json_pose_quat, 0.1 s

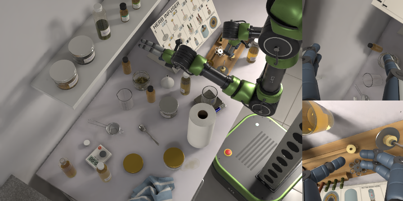R 400 -70 69, -1 0 -100, -8 100 0, 26, tips 0 -22 129, 12 21 131, -12 21 130. L 550 335 305, 92 14 -36, -27 -43 -86, 126, tips 0 75 145, 12 -74 147, -12 -74 147. Base. Camera -200 951 1588, 39 -30 -87, -68 -74 -5
{"right": {"position": [0.400, -0.070, 0.069], "rotation": [0.003, 0.038, -0.999, 0.000], "gripper": 0.026, "thumb": [0.000, -0.022, 0.129], "index": [0.012, 0.021, 0.131], "middle": [-0.012, 0.021, 0.130]}, "left": {"position": [0.550, 0.335, 0.305], "rotation": [0.348, -0.719, 0.402, -0.448], "gripper": 0.126, "thumb": [0.000, 0.075, 0.145], "index": [0.012, -0.074, 0.147], "middle": [-0.012, -0.074, 0.147]}, "base": [0.000, 0.000, 0.000]}

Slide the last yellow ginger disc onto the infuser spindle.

{"right": {"position": [0.401, -0.075, 0.046], "rotation": [-0.001, 0.021, -1.000, 0.001]}}
